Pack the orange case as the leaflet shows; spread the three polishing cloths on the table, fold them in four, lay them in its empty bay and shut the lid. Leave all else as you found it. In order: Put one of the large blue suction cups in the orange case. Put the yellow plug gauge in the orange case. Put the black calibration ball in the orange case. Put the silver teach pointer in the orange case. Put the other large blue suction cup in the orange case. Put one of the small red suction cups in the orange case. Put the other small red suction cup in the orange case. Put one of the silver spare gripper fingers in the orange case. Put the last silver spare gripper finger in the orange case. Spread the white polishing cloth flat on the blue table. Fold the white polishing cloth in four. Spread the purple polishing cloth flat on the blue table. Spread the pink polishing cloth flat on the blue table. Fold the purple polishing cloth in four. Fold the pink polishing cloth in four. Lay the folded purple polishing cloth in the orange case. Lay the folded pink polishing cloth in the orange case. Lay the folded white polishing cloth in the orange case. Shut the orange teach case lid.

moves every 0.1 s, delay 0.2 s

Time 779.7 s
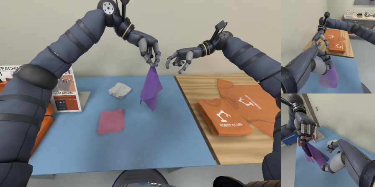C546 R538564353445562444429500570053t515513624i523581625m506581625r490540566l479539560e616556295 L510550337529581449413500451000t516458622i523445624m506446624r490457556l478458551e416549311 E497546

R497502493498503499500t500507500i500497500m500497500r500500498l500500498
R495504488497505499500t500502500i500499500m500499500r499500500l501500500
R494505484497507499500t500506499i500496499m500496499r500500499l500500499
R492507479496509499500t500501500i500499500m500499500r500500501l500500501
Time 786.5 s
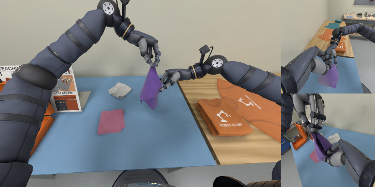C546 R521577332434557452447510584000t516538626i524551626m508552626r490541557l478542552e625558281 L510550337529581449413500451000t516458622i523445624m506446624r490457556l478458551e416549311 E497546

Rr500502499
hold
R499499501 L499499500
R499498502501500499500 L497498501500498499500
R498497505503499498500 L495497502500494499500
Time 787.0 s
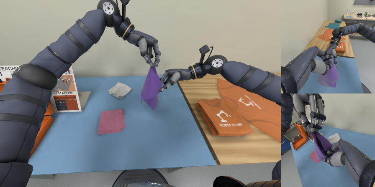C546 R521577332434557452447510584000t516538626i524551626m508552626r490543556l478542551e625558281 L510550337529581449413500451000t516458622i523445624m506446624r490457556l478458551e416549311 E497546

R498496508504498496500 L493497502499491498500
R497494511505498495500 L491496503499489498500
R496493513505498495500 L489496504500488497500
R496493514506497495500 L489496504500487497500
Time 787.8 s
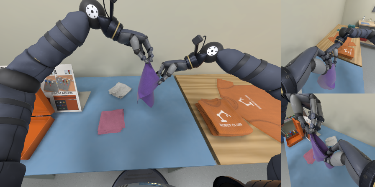C546 R519573341444570456443506582000t516538626i524551626m508552626r490543556l478542551e620554289 L504548340548578460431505428000t516458622i523445624m506446624r490457556l478458551e404549306 E497546

R495493514506498495500 L490498504500486498500
R495492513507498494500 L490498503500486498500
R495493513507497494500 L490498503500486497500
R495493514506497494500 L491499503500486497500
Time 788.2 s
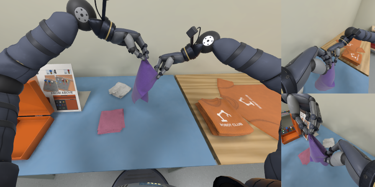C546 R517569347452578461441504580000t516538626i524551626m508552626r490543556l478542551e615550295 L500546343558576470448507415000t516458622i523445624m506446624r490457556l478458551e397547302 E497546

R495493513506497494500 L491500504499486497500
R495493513506498494500 L491500504499486497500
R495493513506498495500 L492500504500486497500
R494494513506497495500 L492501503500486498500
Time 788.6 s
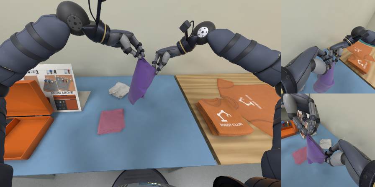C546 R516566353461586466437502578000t516538626i524551626m508552626r490543556l478542551e610546300 L497545345567573483467508406000t516458622i523445624m506446624r490457556l478458551e391545297 E497546

R494494513506497494500 L492501503500486498500
R494494513507497494500 L492502504500486497500
R494494513507497494500 L492503504500486497500
R494495513506498494500 L493503504499486497500
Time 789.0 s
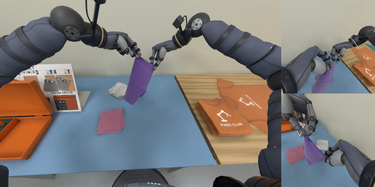C546 R513564359469591473434500575000t515538626i524551626m508552626r490543556l478542551e604543304 L493546347571570497488509401000t516458622i523445624m506446624r490457556l478458551e387544294 E497546

R493495513506498495500 L493503504499486497500e498496497
R493495512506497495500 L493505504500486498500e499496498
R493495512506497494500 L494505505500486498500e500498500
R493495512506497494500 L494505505500486497500e501499501
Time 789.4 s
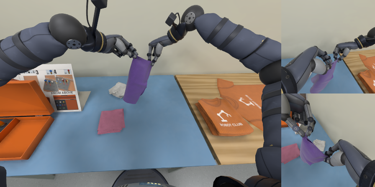C546 R511562365478595480431499573000t515538626i524551626m508552626r490543556l478542551e598540307 L490547349574567512509508401000t516458622i523445624m506446624r490457556l478458551e385543292 E497546

R493496512507497494500 L494505504499486497500
R493496512507498495500 L494506504499486497500
R493496512506498495500 L495506505500486498500
R493496512506497494500e485490504 L495507506500486498500
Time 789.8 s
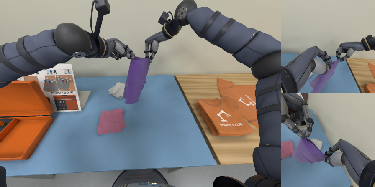C546 R508560370487598488428499569000t515538626i524551626m508552626r490543556l478542551e592537310 L488549352572564527529507405000t516458622i523445624m506446624r490457556l478458551e386543292 E497546

R492497511506497494500 L495507505500486497500
R492496511506497494500 L495508505499486497500
R492497511506497494500 L496507506499486497500
R492497511507498495500 L497508506500486498500
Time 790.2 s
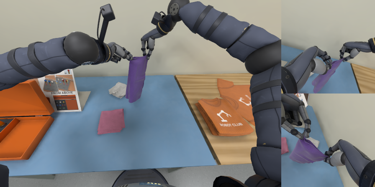C546 R505559375495600496425499566000t515538626i524551626m508552626r490543556l478542551e586533312 L485552355568561541549505413000t516458622i523445624m506446624r490457556l478458551e388543294 E497546

R492497510507498495500 L496508506500486498500e512499509
R493497510506498495500 L497507505500488498500e511499508
R493498508505497495500 L497505505500489498500e510498507
R494499506504498496500 L498505504499491498500
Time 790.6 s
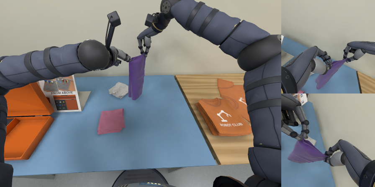C546 R502558380503600506423499563000t515538626i524551626m508552626r490543556l478542551e579531314 L483555358560559554565502424000t516458622i523445624m506446624r490457556l478458551e393543298 E497546

R496499504503499498500 L498504503499493499500
R498499503 L500502502500496499500
hold
R500500500500500499500
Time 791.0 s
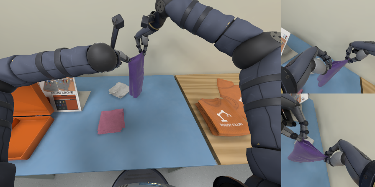C546 R500557383508599511421500561000t515538626i524551626m508552626r490543556l478542551e575529315 L482557360555558560574500433000t516458622i523445624m506446624r490457556l478458551e397543301 E497546

hold
hold
L500500499
hold
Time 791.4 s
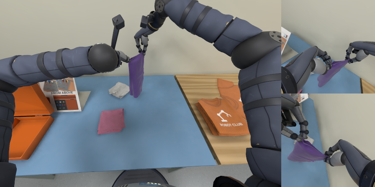C546 R500557383509599511421500561000t515538626i524551626m508552626r490543556l478542551e574529315 L482557360555557561574500433000t516458622i523445624m506446624r490457556l478458551e397543301 E497546

hold
hold
hold
hold
hold
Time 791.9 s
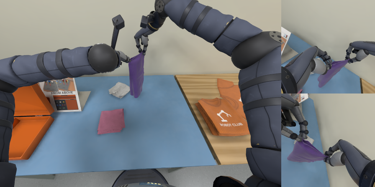C546 R500557383509599511421500561000t515538626i524551626m508552626r490543556l478542551e574529315 L482557360555557561574500433000t516458622i523445624m506446624r490457556l478458551e397543301 E497546

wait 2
R506509495500501501500 L505509496498506504500
R513519491500501502500 L512519492497511509500
R520525487499502503500 L518524488497513510500
R523525484499502503500e534510489 L523525485497513510500e508501506
R525525480500502502500 L525524482497513510500e511500507
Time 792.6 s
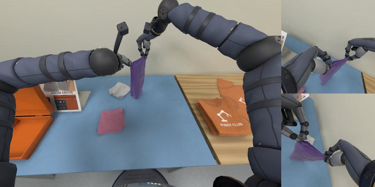C546 R504562381507599511422499562000t515538626i524551626m508552626r490543556l478542551e580531314 L486563358556563554567504426000t516458622i523445624m506446624r490457556l478458551e397544301 E497546

R527524478500502502500 L527522479497514510500e514499508
R528524478499503502500 L527523479497514510500
R529525479 L528524480497514510500
R528527479499502502500 L528526480497513510500
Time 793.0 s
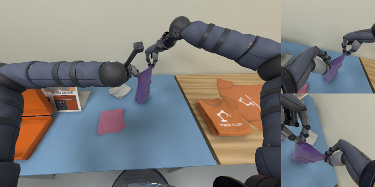C546 R515573373504599510424496565000t515538626i524551626m508552626r490543556l478542551e595536309 L496573349555573540550509414000t516458622i523445624m506446624r490457556l478458551e402545304 E497546

R528529479499502502500 L528528479497513510500
R528530478499502502500 L528530479497513510500e524502510
R528532478499502502500 L528531479496514510500
R528533479499503502500e525514474 L528531480496514509500
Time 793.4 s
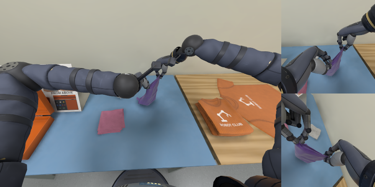C546 R526585363502600509427495568000t515538626i524551626m508552626r490543556l478542551e609543300 L508585340550583526531511405000t516458622i523445624m506446624r490457556l478458551e410546309 E497546

R528533479 L528533480497513509500
R527534479500502501500 L528534480497513510500
R526535479500502502500 L527534480497513510500e531507507
R526535480499502502500 L527534480497514510500
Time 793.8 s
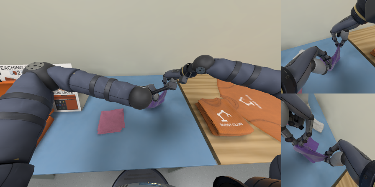C546 R538599354499600509429493570000t515538626i524551626m508552626r490543556l478542551e620549289 L520599331541590512510509401000t516458622i523445624m506446624r490457556l478458551e422549313 E497546

R526534480499502502500 L527533481497514510500
R525534481500502502500 L526533482497513510500
R524532482500502502500 L525532482497513509500
R522530483499502502500e506504485 L523529483497513509500e527519500
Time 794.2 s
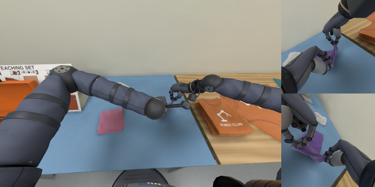C546 R549614346497600508432492572000t515538626i524551626m508552626r490543556l478542551e628556276 L531614323529596501489504401000t516458622i523445624m506446624r490457556l478458551e435553315 E497546

R520526485500503502500e507503478 L520526485497513510500e522527498
R516520488500503502500 L517520488497513510500e519528497
R513515490500502502500 L513515491497513509500e513521497
R508508495500501501500 L507508495498508505500e507512498
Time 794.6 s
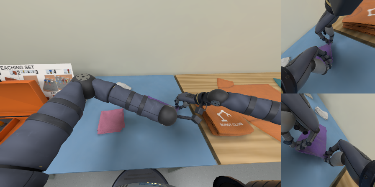C546 R558626339494599508435490575000t515538626i524551626m508552626r490543556l478542551e633559265 L540626316514599492470497405000t516458622i523444625m506446624r490457556l478458551e447561315 E497546

hold
L499500499
L498500500500500500500
hold
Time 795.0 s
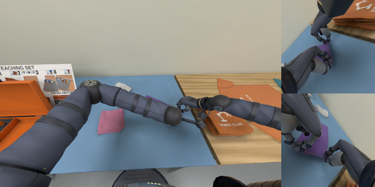C546 R561629337493599508436489576000t515538626i524551626m508552626r490543556l478542551e634559261 L543629314507599489461493408000t516458622i523444625m506446624r490457556l478458551e451567315 E497546

L499500500
hold
hold
hold
hold
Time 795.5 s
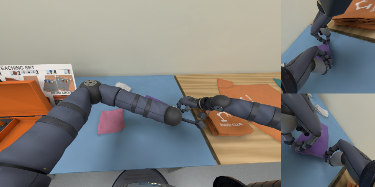C546 R561629336493599508436489576000t515538626i524551626m508552626r490543556l478542551e634559261 L543629314507599490461493408000t516458622i523444625m506446624r490457556l478458551e451567315 E497546

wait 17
R501501500t501519493i497490496m498491495 L499502498t500493498e500506499
R502503499t501514495i498494497m498494496r500498502l501499502 L499504497t500498499i499502499m500500499r500501502l500501501e500512498
R504503498t500500498i499506500m499506499r500499504l500499503 L500504495t499508502i500495501m500493501r500501504l501502505e500513498
R506502497t500501499i499503499m498502499r500498509l501498507 L500503494t499510502m500493501r500502508l501503506e500512498
R506502496t500492499i499511499m499510499 L501501493t499517502i500488500m500486501l501502506e502513497
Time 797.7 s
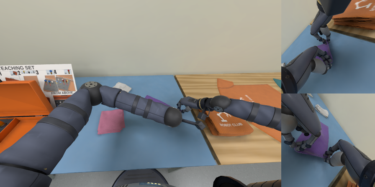C546 R561630336493599508436489576000t515538626i525551626m508552626r490543556l478542552e634560260 L543630313506599490461493408000t516458622i524443625m506446624r490458556l478458551e451570314 E497546

R506501495t500495500i500507499m499504500r500499505 L502501493t500507501i500495500m500495501r500501505e502512497
R508500494t500488500i500512500m500511500r500500502l500500502 L502501491t500509501i500492500m500492501e503511497
R509499492t500490500i500510500m500510500l500499501 L502500489t500505500m500496500r500500502l500500501e504511497
R510497491r500500501 L503496488i500497500e505510497
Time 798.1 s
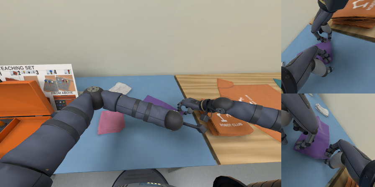C546 R564631335493599508436489576012t515534624i524560625m506560625r490541565l479540558e635560258 L544631310507599489461493408022t515471624i523434625m506434625r490460564l479461558e452575313 E497546

R510493492t500498500i500502500m500502500 L503493489e505509497
R508486494t500497500i500502500m500502500 L502486491t500502500i500499500m500498500e504508497
R505480496t500496500i500503500m500504500 L501479494t500503500i500497500m500497500e503508497
R500474499 L500474499m500497500e503501499
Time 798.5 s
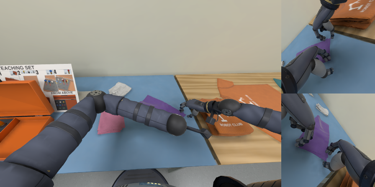C546 R568630331493599508436489576030t515525624i524570625m506569625r490541566l479539559e636559251 L545630306507599489461493408031t515476624i523430625m506430625r490460566l479461559e454579312 E497546

R496471503t500496500i500504500m500504500 L497473503500501500500t500504500i500496500m500497500e499490503
R494476507498498498500t500497500 L488477505502507501500m500497500e486486506
R492481511497496497500 L478483507504514502500
R491484514497495497500 L473486507505517502500
